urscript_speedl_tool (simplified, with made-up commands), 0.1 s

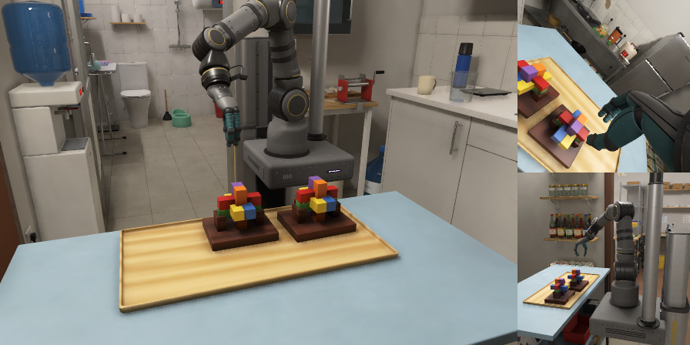R -61 232 823, 2 100 0, 32 0 -95, 34, tips 13 16 105, 18 62 106, 3 62 106. Base. Camera 1274, 0 35 94, 100 0 0

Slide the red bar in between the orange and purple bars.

speedl(in_tool([0.000, 0.000, 0.000, 0.00, 0.00, 0.00]), a=5)
rq_move(149)
set_thumb([0.000, 0.000, 0.000])
set_index([0.000, 0.000, 0.000])
set_middle([0.000, 0.000, 0.000])
set_base([0.000, 0.000, 0.00])
